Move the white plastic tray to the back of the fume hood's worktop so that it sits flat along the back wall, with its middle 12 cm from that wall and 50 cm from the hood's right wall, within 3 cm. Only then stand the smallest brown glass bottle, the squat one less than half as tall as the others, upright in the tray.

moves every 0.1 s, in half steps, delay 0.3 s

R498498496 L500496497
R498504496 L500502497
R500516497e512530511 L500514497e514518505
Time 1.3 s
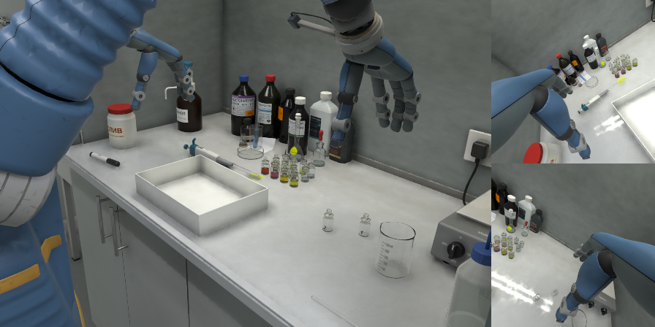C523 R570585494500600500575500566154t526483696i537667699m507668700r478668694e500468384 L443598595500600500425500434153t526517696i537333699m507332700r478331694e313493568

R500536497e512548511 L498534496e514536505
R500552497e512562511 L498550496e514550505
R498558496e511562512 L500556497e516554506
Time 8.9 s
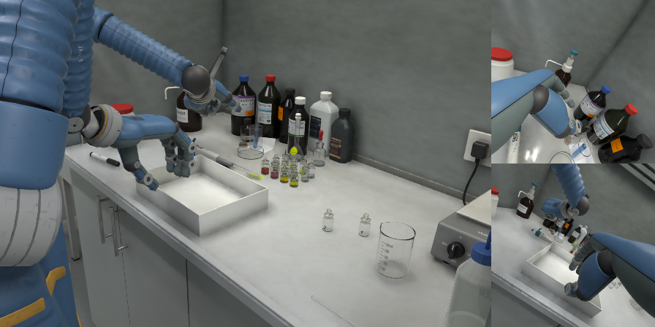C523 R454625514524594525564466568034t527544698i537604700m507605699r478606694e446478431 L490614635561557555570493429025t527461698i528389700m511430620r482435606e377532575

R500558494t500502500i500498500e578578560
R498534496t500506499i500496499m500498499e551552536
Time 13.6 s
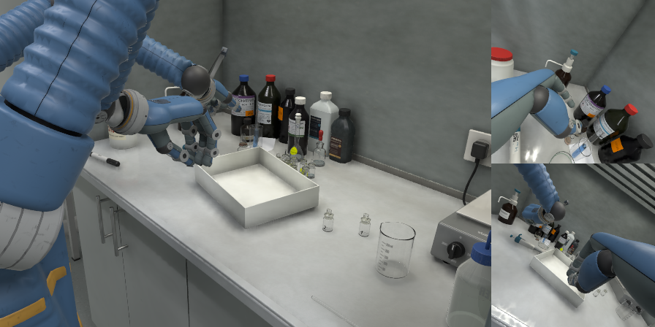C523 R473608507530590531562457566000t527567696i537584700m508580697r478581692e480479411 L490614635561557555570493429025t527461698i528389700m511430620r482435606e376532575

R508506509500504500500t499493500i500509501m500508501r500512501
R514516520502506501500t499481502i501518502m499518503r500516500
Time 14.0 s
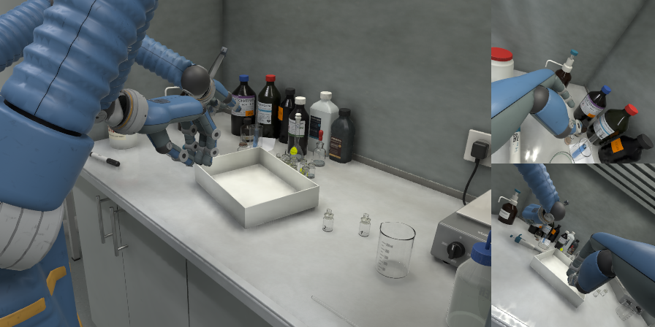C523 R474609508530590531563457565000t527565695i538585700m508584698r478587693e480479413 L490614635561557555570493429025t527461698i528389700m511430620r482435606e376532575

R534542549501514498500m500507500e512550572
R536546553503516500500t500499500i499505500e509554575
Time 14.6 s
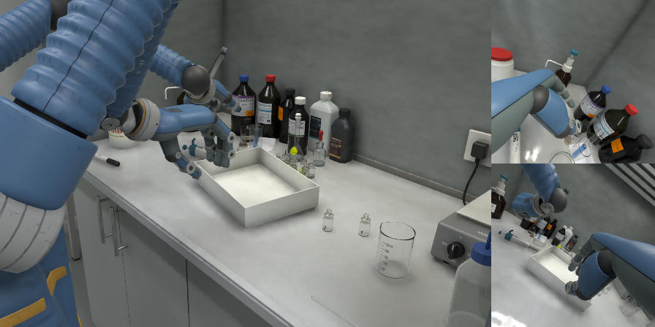C523 R482619519532590528570457558034t526544698i538605700m507604699r478605694e481489428 L490614635561557555570493429025t527461698i528389700m511430620r482435606e376532575

R511556515e506556553
R506554505e507552546
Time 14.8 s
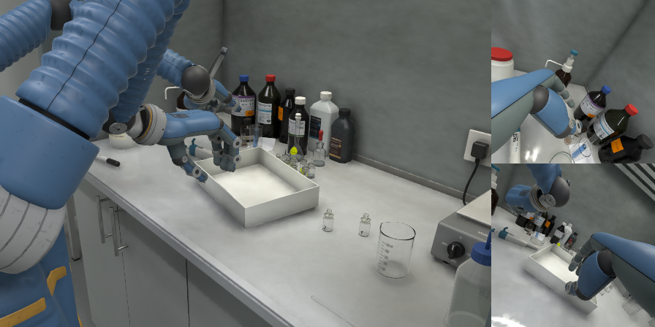C523 R485625525534590526573457554034t526544698i537605700m507604699r478605694e481494434 L490614635561557555570493429025t527461698i528389700m511430620r482435606e376531575

R502550501501500498500e506550542
R501546498
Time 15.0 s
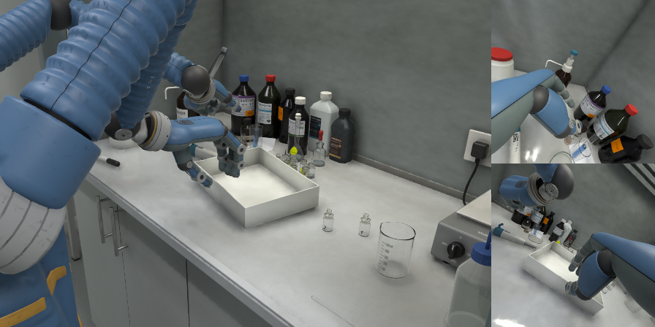C523 R487629526534590526574457552033t526545698i537604700m507604699r478605694e481498439 L490614635561557555570493429025t527461698i528389700m511430620r482435606e376531575

R500538497
R500524497
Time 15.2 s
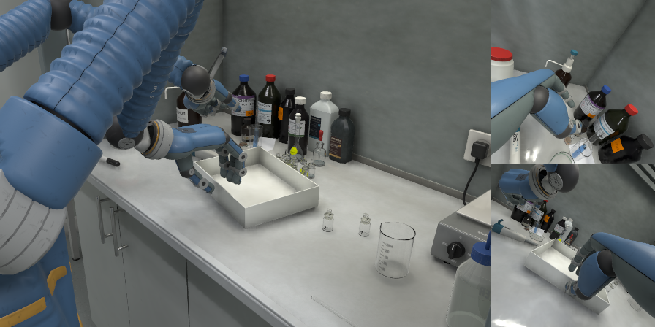C523 R487634527534590526574457552033t526545698i537604700m507604699r478605694e482502442 L490614635561557555570493429025t527461698i528389700m511430620r482435606e376531575

hold
hold
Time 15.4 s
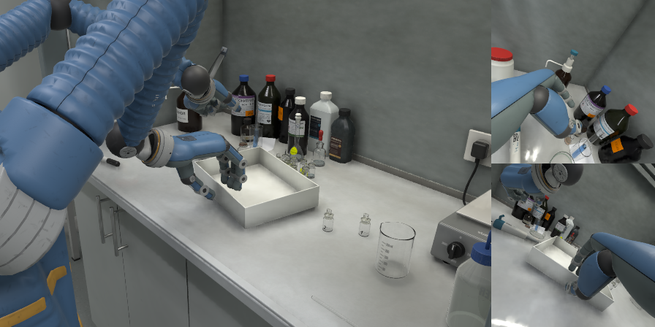C523 R487639527535590526573457552033t526545698i537604700m507604699r478605694e482505445 L490614635561557555570493429025t527461698i528389700m511430620r482435606e376531575

hold
Ri500497499m500499500r500498500
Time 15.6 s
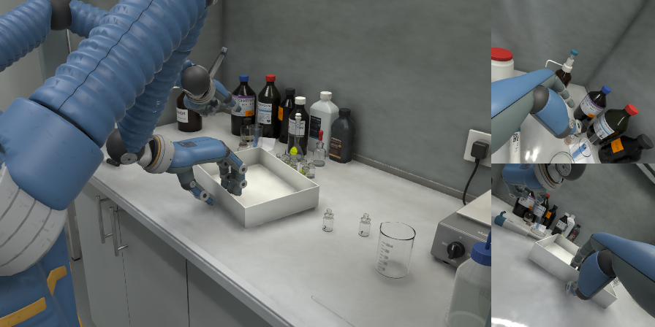C523 R487641527535590526573456552032t526546698i537604700m507604699r478605694e482507446 L490614635561557555570493429025t527461698i528389700m511430620r482435606e376531575

Rt500504500i500493499m500495500r500494500
Ri500494500
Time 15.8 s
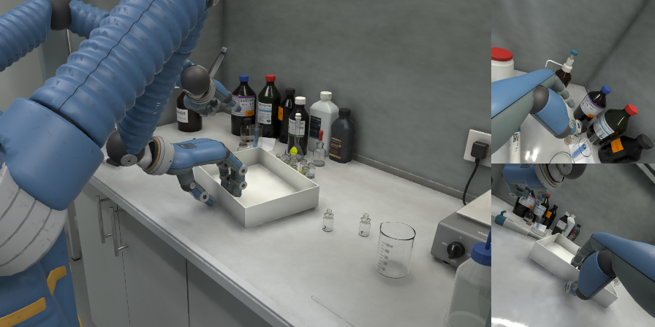C523 R487641527535590526573457552032t526546698i537604700m507604699r478605694e482507446 L490614635561557555570493429025t527461698i528389700m511430620r482435606e376531575

Ri500496500m500495500r500494500
Rt500503500i500496500m500495500r500494500
Rt500503500i500495500m500495500r500494500
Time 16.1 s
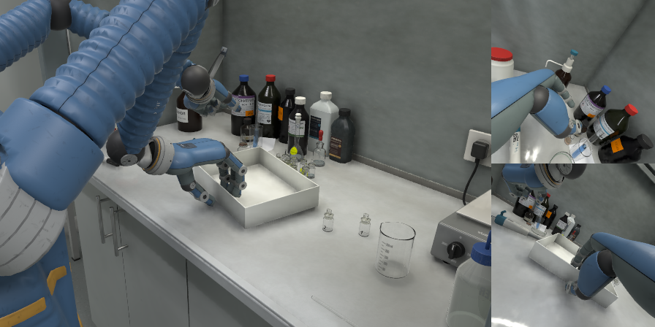C523 R487641527535590526573457552026t527548698i537599699m507601700r478601694e482507446 L490614635561557555570493429025t527461698i528389700m511430620r482435606e376531575

Rt500504500m500495500r500494500
Rt500504500i500495500m500495500r500494500
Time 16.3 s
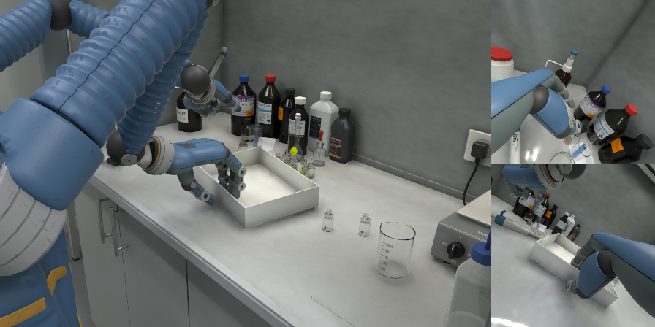C523 R487641527535590526573457552021t527550698i537596700m507597700r478596694e482506446 L490614635561557555570493429025t527461698i528389700m511430620r482435606e376531575

Rt500504500i500495500m500495500r500494500
Rt500504500i500495500m500495500r500494500
